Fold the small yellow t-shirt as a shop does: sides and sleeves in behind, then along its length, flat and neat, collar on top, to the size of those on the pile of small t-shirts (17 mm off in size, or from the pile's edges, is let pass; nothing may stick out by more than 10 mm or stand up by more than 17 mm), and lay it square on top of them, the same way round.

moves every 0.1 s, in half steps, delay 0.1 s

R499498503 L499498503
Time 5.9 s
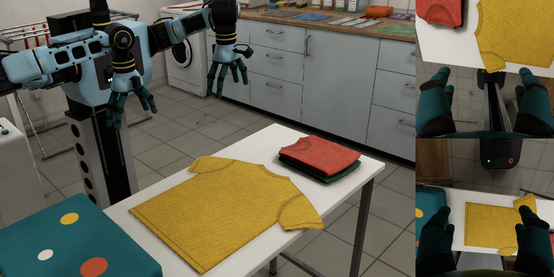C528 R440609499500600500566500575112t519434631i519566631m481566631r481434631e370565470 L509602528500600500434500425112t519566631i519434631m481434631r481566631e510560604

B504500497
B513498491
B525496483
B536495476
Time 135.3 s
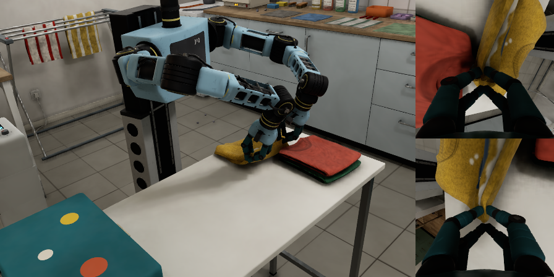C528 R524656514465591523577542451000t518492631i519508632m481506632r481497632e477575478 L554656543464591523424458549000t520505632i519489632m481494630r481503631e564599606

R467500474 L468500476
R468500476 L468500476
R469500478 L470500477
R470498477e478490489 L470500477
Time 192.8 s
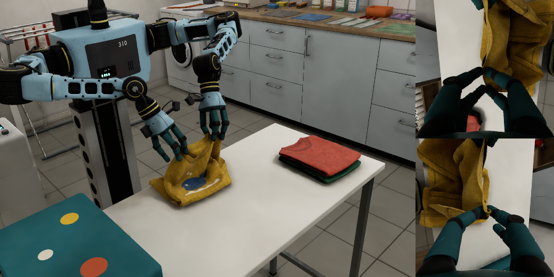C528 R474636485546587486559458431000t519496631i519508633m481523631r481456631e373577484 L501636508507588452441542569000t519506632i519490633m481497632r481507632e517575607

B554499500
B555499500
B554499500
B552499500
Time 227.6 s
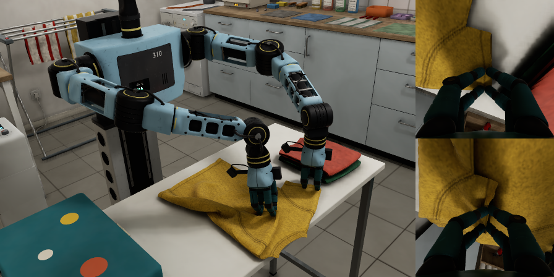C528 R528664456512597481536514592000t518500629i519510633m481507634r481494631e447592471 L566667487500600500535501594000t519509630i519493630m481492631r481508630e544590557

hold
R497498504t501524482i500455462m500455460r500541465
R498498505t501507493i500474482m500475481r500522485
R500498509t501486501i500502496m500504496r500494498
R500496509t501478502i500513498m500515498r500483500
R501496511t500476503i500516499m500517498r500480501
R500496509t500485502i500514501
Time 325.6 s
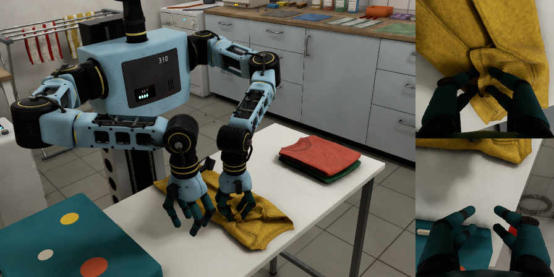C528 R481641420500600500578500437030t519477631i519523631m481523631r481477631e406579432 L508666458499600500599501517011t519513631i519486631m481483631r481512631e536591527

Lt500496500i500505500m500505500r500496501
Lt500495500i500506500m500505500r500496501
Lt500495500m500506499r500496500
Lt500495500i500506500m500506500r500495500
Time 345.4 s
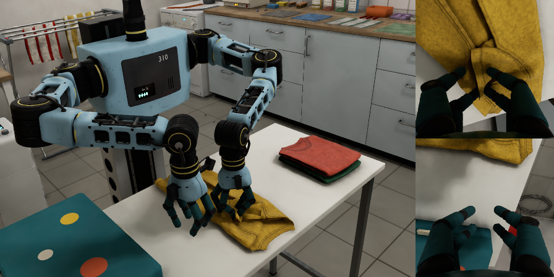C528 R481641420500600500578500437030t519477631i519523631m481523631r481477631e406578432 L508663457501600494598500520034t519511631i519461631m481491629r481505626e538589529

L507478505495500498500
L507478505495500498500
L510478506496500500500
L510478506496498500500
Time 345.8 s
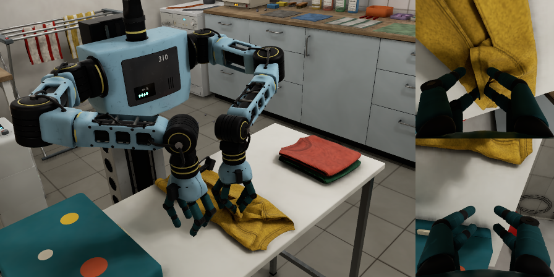C528 R481641420500600500578500437030t519477631i519523631m481523631r481477631e406578432 L509659457502600491598500520034t519511631i519461631m481491629r481505626e540587531

L513480507496498500500
L511484508
L510488506497498499500
L507492505
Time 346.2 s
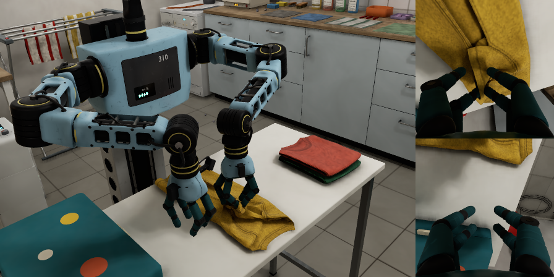C528 R481641420500600500578500437030t519477631i519523631m481523631r481477631e406578432 L511656458502599488598500521034t519511631i519461631m481491629r481505626e542586533

hold
hold
L499498503
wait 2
L503492505497498499500
L506486508493494499500
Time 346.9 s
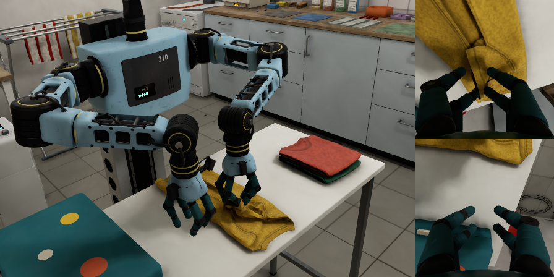C528 R481641420500600500578500437030t519477631i519523631m481523631r481477631e406578432 L512656458503599488598500522034t519511631i519461631m481491629r481505626e543586533

L513480512490492498500e516482519
L517476512487490497500
L519472515487488497500
L522472516487486497500
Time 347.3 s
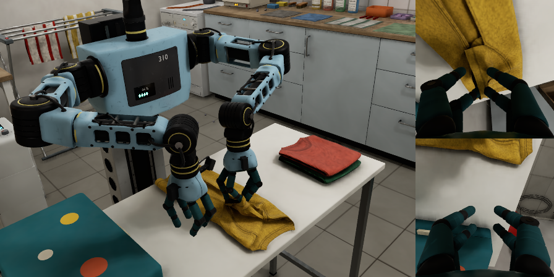C528 R481641420500600500578500437030t519477631i519523631m481523631r481477631e406578432 L514653460505598483597500526034t519511631i519461631m481491629r481505626e546583537

L523470520487484496500
L526472520487484496500
L527474522487482496500
L530476523488482495500
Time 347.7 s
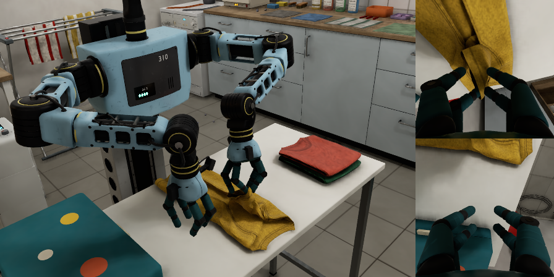C528 R481641420500600500578500437030t519477631i519523631m481523631r481477631e406578432 L518648462509597476594500535034t519511631i519461631m481491629r481505626e549580543

L530480523488480495500
L531482525488480495500
L531484525490480494500
L533486526491482496500
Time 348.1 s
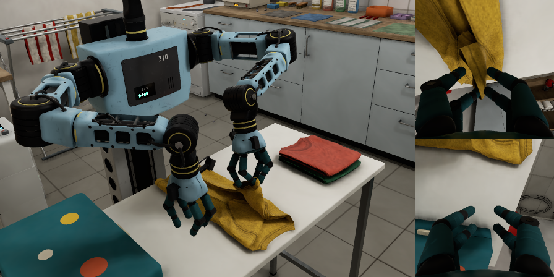C528 R481641420500600500578500437030t519477631i519523631m481523631r481477631e406578432 L523645466514594470589500545034t519511631i519461631m481491629r481505626e552579548

L533488526493482495500
L532490527494482496500
L528492524494482496500
L527494522494484496500
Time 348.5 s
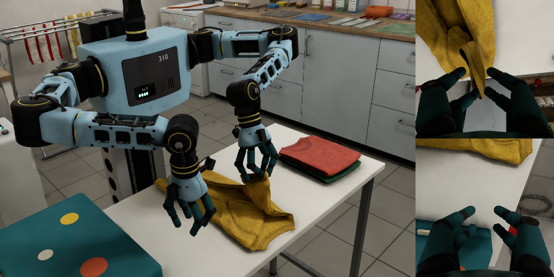C528 R481641420500600500578500437030t519477631i519523631m481523631r481477631e406578432 L529643469520593468584500554034t519511631i519461631m481491629r481505626e554578554

L523496520495486496500
L521496519498488496500
L514498513499492498500
hold
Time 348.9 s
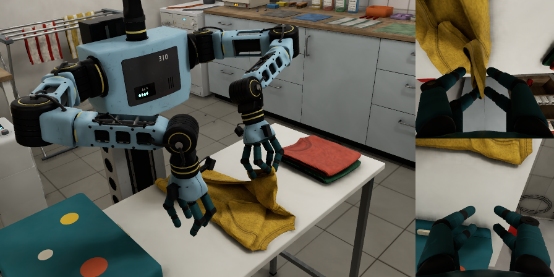C528 R481641420500600500578500437030t519477631i519523631m481523631r481477631e406578432 L533642472524591468580500560034t519511631i519461631m481491629r481505626e555578557

hold
hold
hold
hold
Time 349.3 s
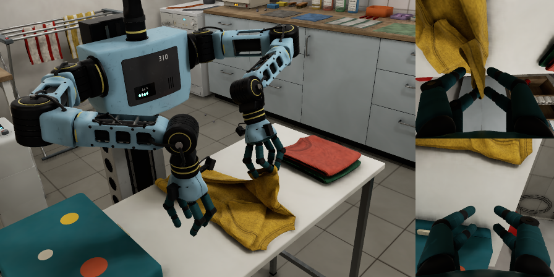C528 R481641420500600500578500437030t519477631i519523631m481523631r481477631e406578432 L533642473525591468579500561034t519511631i519461631m481491629r481505626e555578557

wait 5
L498496505e500494500
L498494510e500490504
L498492514
L497492517
L498490519
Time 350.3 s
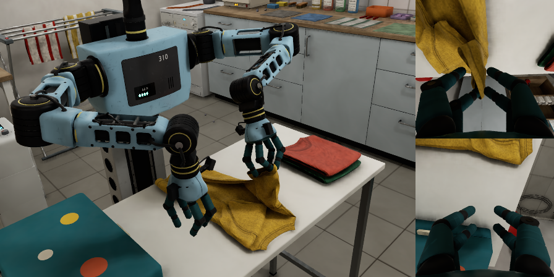C528 R481641420500600500578500437030t519477631i519523631m481523631r481477631e406579432 L533642474525591468579500561034t519511631i519461631m481491629r481505626e556577558

L499490521
L499490521
L498492519
L497492517
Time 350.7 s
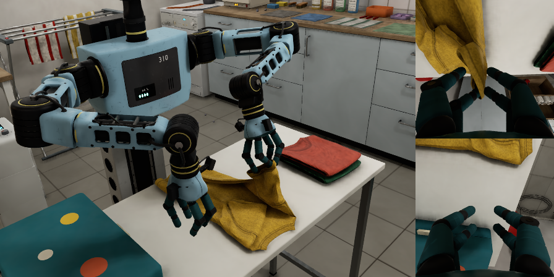C528 R481641420500600500578500437030t519477631i519523631m481523631r481477631e406579432 L533640477525591468579500561034t519511631i519461631m481491629r481505626e556576561

L498494514
L498494510
hold
hold
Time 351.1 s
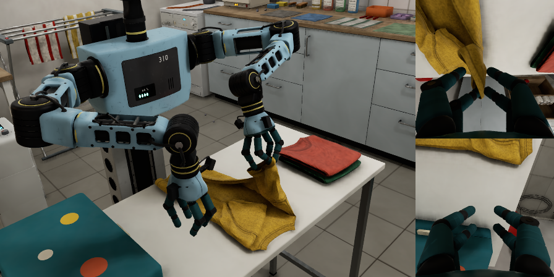C528 R481641420500600500578500437030t519477631i519523631m481523631r481477631e406579432 L533639479525591468579500561034t519511631i519461631m481491629r481505626e557576562

hold
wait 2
L494498496502502499500
L487498491
L481496485504506498500
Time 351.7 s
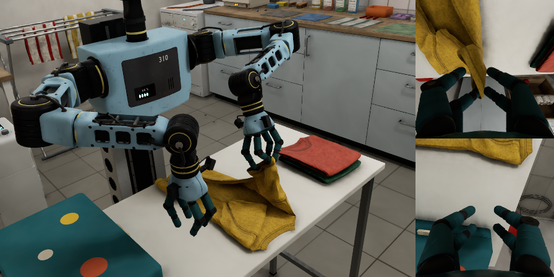C528 R481641420500600500578500437030t519477631i519523631m481523631r481477631e406579432 L532639478525592468580500561034t519511631i519461631m481491629r481505626e556576561

L478496482506506499500
L476496479506508499500
L473498478508508498500
L472498476508508498500
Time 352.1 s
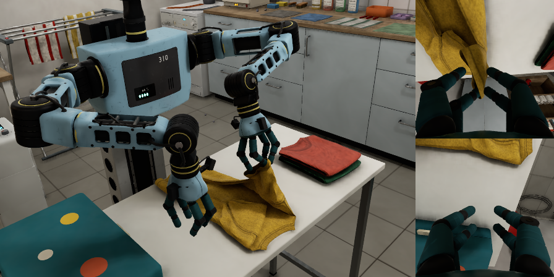C528 R481641420500600500578500437030t519477631i519523631m481523631r481477631e406579432 L529639475524593471582497557034t519511631i519461631m481491629r481505626e555575556

L472498476508510498500
L471498474511510499500
L470500472511512499500
L468506472511512499500
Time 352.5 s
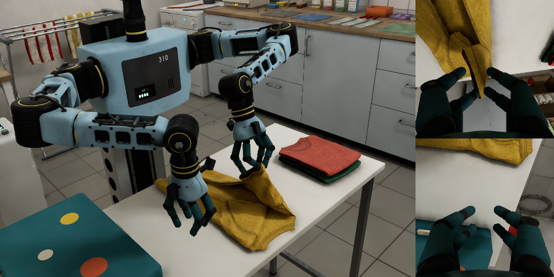C528 R481641420500600500578500437030t519477631i519523631m481523631r481477631e406579432 L524639470523594475585493552034t519511631i519461631m481491629r481505626e552575548

L468514472513512498500
L468520473513514498500
L468524473513514498500
L471526474513514498500
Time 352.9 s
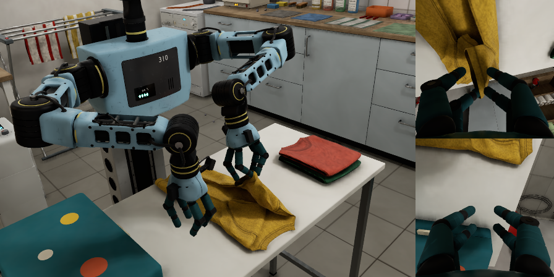C528 R481641420500600500578500437030t519477631i519523631m481523631r481477631e406579432 L519642466523595480588488545034t519511631i519461631m481491629r481505626e547576540

L472528476513514500500e467510454
L473530478513514500500
L476530479513514500500
L477532480513514500500
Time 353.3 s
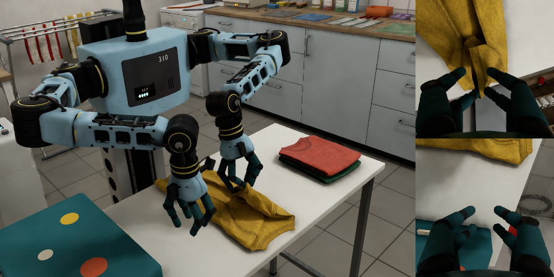C528 R481641420500600500578500437030t519477631i519523631m481523631r481477631e406579432 L515647461521597487592485537034t519511631i519461631m481491629r481505626e542578533

L478534482512512501500
L480534483512512501500
L481534485510510502500
L485532488510510502500
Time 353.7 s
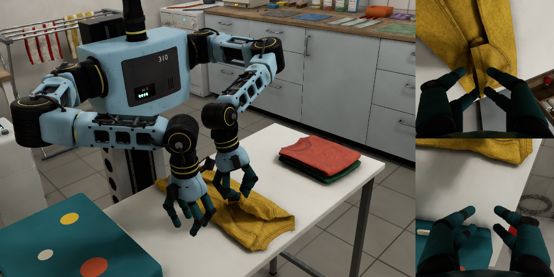C528 R481641420500600500578500437030t519477631i519523631m481523631r481477631e406579432 L511652458520598493594483530034t519511631i519461631m481491629r481505626e537582527

L486530489510508502500
L487528493510508502500
L490526494508506503500
L493524495508506503500
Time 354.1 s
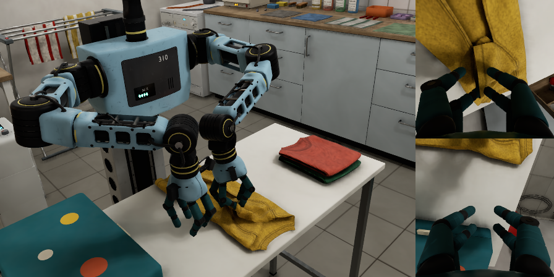C528 R481641420500600500578500437030t519477631i519523631m481523631r481477631e406579432 L509657456519598498595482524034t519511631i519461631m481491629r481505626e533585524

L493522495
L495514498504502503500
hold
L499502503
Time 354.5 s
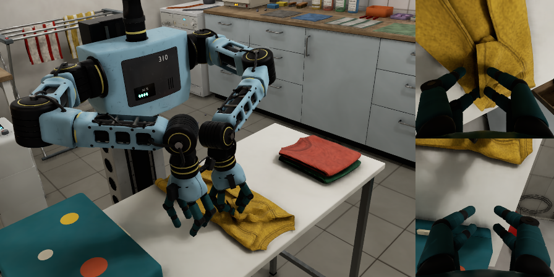C528 R481641420500600500578500437030t519477631i519523631m481523631r481477631e406579432 L508660456517598500596483522034t519511631i519461631m481491629r481505626e531587522

hold
hold
L500500500500502500500
L501502497
L501504493501502502500
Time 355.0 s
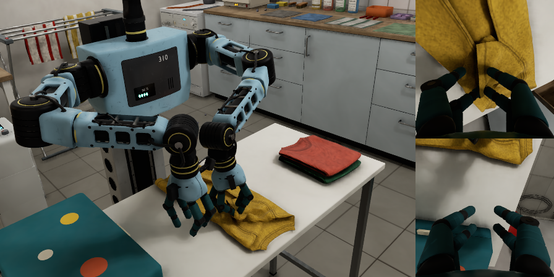C528 R481641420500600500578500437030t519477631i519523631m481523631r481477631e406579432 L508661455517599500596483522034t519511631i519461631m481491629r481505626e531588522

L503504492502504504500
L502504490503504505500
L503504492
L501504493502504504500
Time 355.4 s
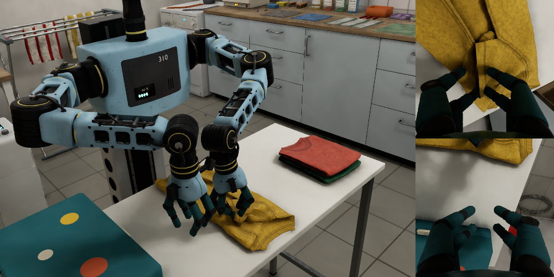C528 R481641420500600500578500437030t519477631i519523631m481523631r481477631e406579432 L508662453515599502597485520034t519511631i519461631m481491629r481505626e529589521

L500502496
L501502497501502502500
L500500500
hold
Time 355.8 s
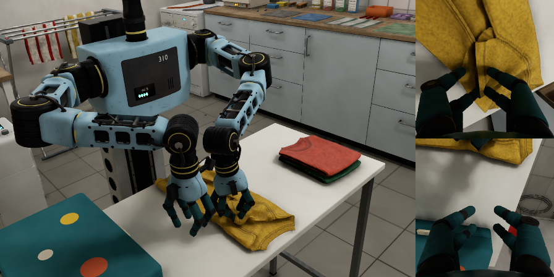C528 R481641420500600500578500437030t519477631i519523631m481523631r481477631e406579432 L509662452514599502597486518034t519511631i519461631m481491629r481505626e528590521

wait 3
Lm500486502r500504504
hold
Lm500486502r500505504
Lm500487501r500504503
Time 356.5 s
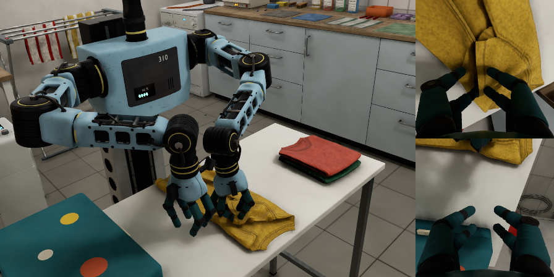C528 R481641420500600500578500437030t519477631i519523631m481523631r481477631e406579432 L508662452514599502597486518034t519511631i519461631m481482630r481508629e528590521

hold
hold
hold
hold
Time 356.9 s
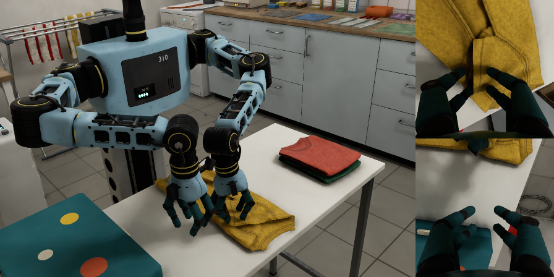C528 R481641420500600500578500437030t519477631i519523631m481523631r481477631e406579432 L508662452514599502597486518034t519511631i519461631m481472631r481511631e528589521

hold
L496490500
L491482500
L488472499
L488468504
L488466508501500502500e503482501
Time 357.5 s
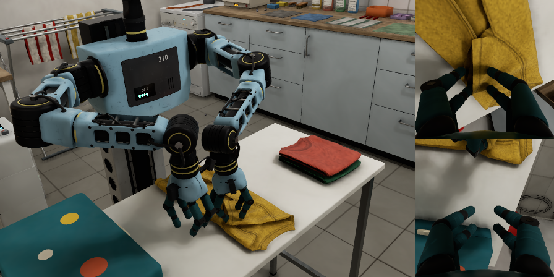C528 R481641420500600500578500437030t519477631i519523631m481523631r481477631e406579432 L507659452514599502597486518034t519511631i519461631m481472631r481511631e528588520

L489464510500500504500e506476504
R502498504 L492468511498500505500e509480504
L495472512498500505500e513484507
Re504506500 L497482511500500504500e507496505
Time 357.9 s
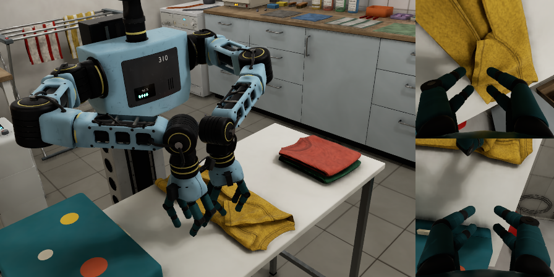C528 R481641420500600500578500437030t519477631i519523631m481523631r481477631e406578432 L505654453512599502598488518034t519511631i519461631m481472631r481511631e530584521

hold
hold
hold
hold
